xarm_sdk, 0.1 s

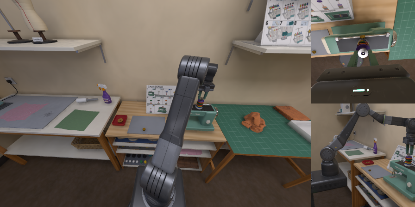R 613 -313 311, 0 0 -100, 1 -100 0, 31. Base. Camera -81 4 776, 79 5 -62, 7 -100 0
arm.set_servo_cartesian([613.3, -313.1, 310.8, 179.9, 0.1, 0.7])
arm.set_gripper_position(237)
base.move(0.0, 0.0, 0.0)

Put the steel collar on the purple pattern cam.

arm.set_servo_cartesian([612.8, -313.3, 301.4, 179.8, 0.1, 0.7])
arm.set_gripper_position(0)
